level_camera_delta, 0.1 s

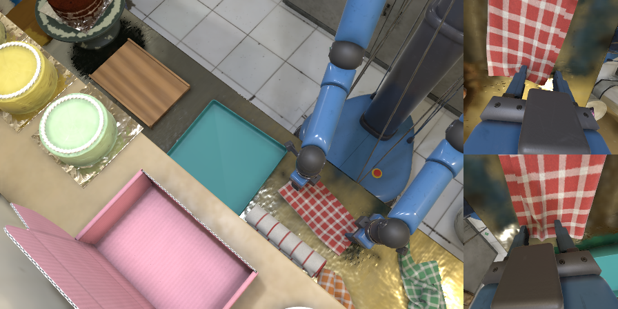R 163 1243 340, 1 100 2, -71 2 -70, 54. L 319 1240 177, -16 97 18, 72 -1 70, 55. Base. Camera 2078, -5 94 33, 100 5 0

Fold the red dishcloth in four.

R500502500500500500501 L500503500501500499501 B500500500
